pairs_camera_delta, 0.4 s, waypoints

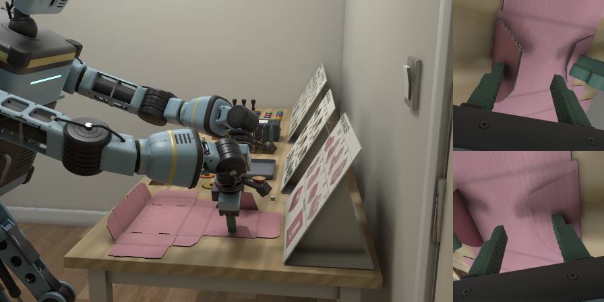R 17 167 1399, 7 72 69, -11 70 -71, 55. L 33 112 1513, -6 96 -27, -12 -28 -95, 57. Base. Camera 533, 0 -97 -24

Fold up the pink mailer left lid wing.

R: position x=-1 y=+9 z=+4 rotation rx=+0.7 ry=-0.2 rz=+0.1 grip=+1 | L: position x=-3 y=+32 z=-20 rotation rx=-2.0 ry=-0.2 rz=+0.4 grip=-1 | base forward=+0 left=+0 turn_left=+0.0
